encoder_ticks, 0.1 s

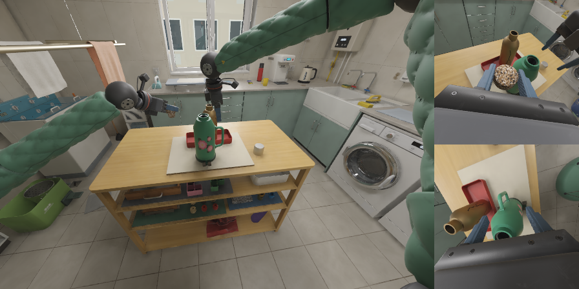R joints 134 25 -132 102 -64 68 151, 784 -102 295, 14 -13 -98, -99 2 -15, 80. L joints 69 49 -53 121 60 -58 -152, 794 107 330, 67 -57 -47, -65 -76 0, 46. Torso joints 646. Base. Head -8 35. Camera 150 -9 572, 81 -11 -58, -14 -99 0
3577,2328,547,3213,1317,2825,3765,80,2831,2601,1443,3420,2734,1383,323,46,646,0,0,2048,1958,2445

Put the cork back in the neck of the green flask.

3559,2379,575,3266,1205,2848,3731,80,2849,2540,1426,3399,2701,1364,342,36,647,0,0,2048,1958,2445
